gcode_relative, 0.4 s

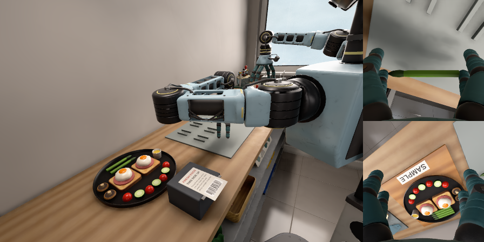R 564 -216 219, 0 0 -100, 0 100 0, 112, tips 19 -66 131, 19 66 131, -19 66 131, -19 -66 131. L 380 176 71, 0 0 -100, 84 -54 0, 112, tips 18 66 131, 19 -65 132, -19 -66 131, -19 66 131. Base. Camera -210 573 418, 87 -30 -39, -35 -93 -8

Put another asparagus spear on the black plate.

T1 G91 G1 X-0.2 Y0.3 Z0.2
T2 G91 G1 X2.4 Y48.6 Z0.9 A0.3 B0.0 C16.4 S111.7
T2 M100 (ring) 0.0 -1.7 0.4
